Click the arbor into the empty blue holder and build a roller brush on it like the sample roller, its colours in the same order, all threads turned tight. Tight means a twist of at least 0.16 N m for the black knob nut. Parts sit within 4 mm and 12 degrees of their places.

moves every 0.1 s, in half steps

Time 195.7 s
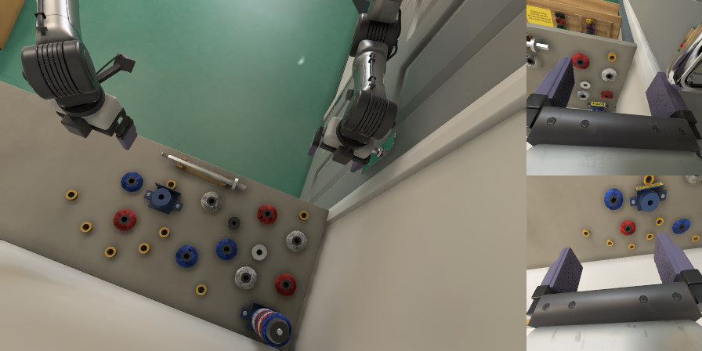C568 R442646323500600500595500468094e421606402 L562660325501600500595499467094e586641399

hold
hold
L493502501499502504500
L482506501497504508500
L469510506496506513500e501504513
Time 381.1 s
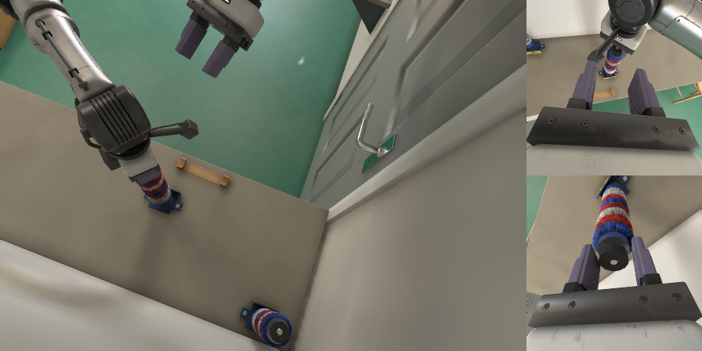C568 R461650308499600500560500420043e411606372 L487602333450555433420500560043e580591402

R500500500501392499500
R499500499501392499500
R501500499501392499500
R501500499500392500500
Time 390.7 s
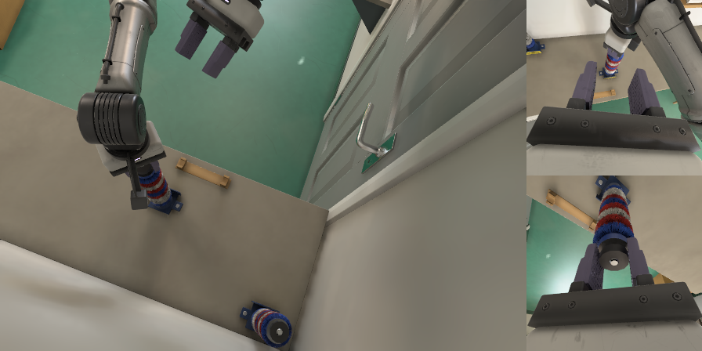C568 R461650308500600500412500453033e454605389 L487602333450555433420500560043e580592402

hold
R501494501
R501482501
R500468503e497498503
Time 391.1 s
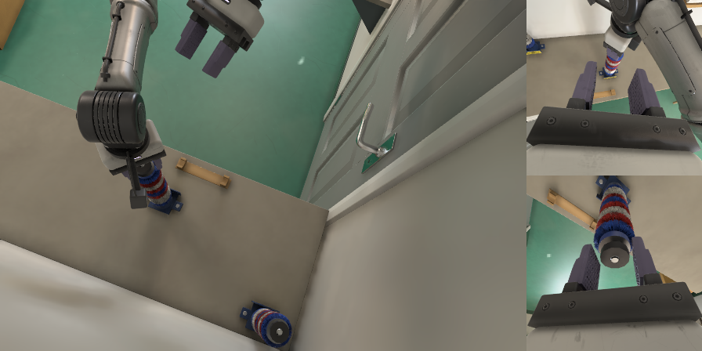C568 R461648308500600500412500453048e455604389 L487602333450555433420500560043e580592402

R496462518
R489464540
R484476566
R479488586e503460588
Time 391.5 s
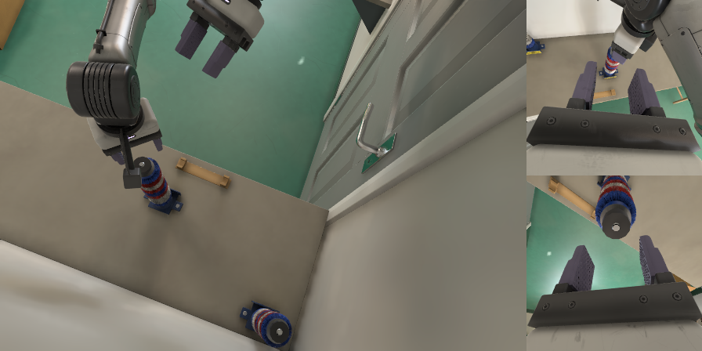C568 R459641315500600500412500453060e453602397 L487602333450555433420500560043e580591402

R476494598e509446602
R476496600
R475498596
R476498589e475440585
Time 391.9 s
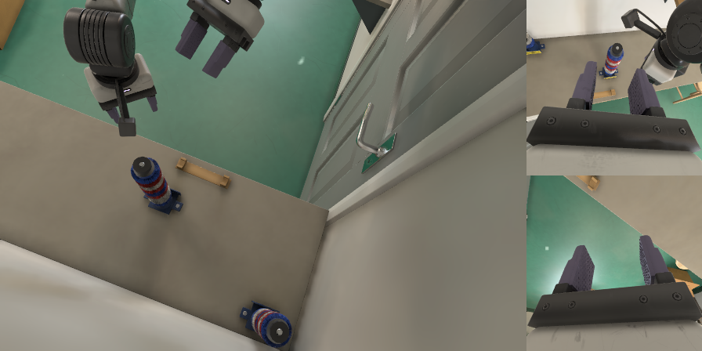C568 R454640336500600500412500453060e453589418 L487602333450555433420500560043e580591402

R484498566
R490498541
R496500518
hold
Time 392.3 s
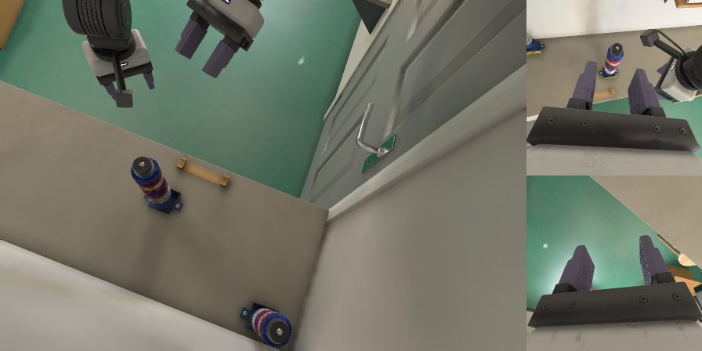C568 R452640346500600500412500453060e450582427 L487602333450555433420500560043e580592402

hold
hold
hold
hold
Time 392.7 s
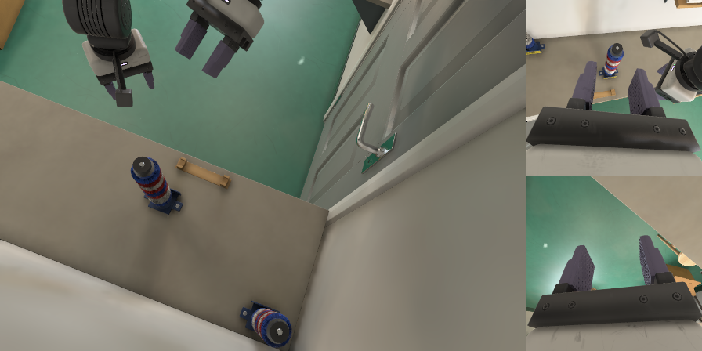C568 R452640346500600500412500453060e450582427 L487602333450555433420500560043e580592402

hold
hold
hold
hold
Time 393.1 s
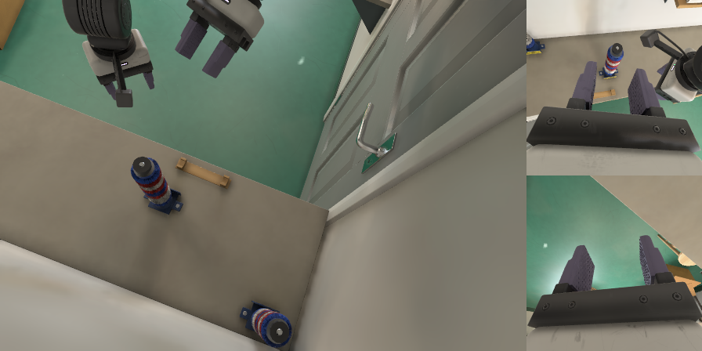C568 R452640346500600500412500453060e450582427 L487602333450555433420500560043e580592402

done
